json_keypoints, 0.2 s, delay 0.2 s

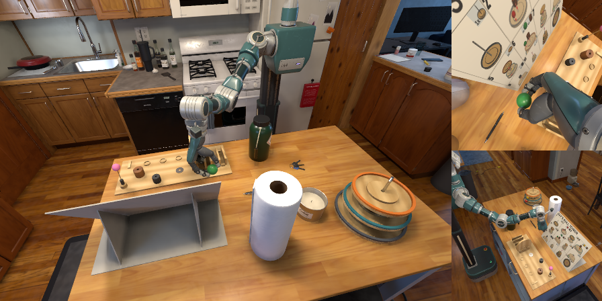R 603 -495 160, 17 58 -80, 2 -81 -58, 31, tips 15 22 124, 24 69 126, 6 68 125, -10 43 56, -22 42 51. Base. Camera 1122 -534 667, -76 14 -64, 21 98 -4
{"arm": {"points": [582.4, -564.1, 255.5, 602.2, -474.2, 174.4, 603.3, -515.7, 144.7], "thumb": [15.4, 22.4, 124.4], "index": [24.0, 69.0, 125.6], "middle": [6.3, 67.8, 125.2], "ring": [-10.1, 42.6, 55.7], "little": [-22.0, 42.2, 50.8]}, "base": [0.0, 0.0, 0.000]}

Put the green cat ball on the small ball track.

{"arm": {"points": [649.8, -473.3, 268.6, 658.6, -389.7, 181.0, 659.9, -419.6, 160.2], "thumb": [16.9, 37.5, 121.3], "index": [22.7, 60.3, 123.7], "middle": [6.1, 61.4, 123.2], "ring": [-10.6, 42.1, 56.3], "little": [-21.3, 41.3, 51.4]}, "base": [0.0, 0.1, 0.000]}
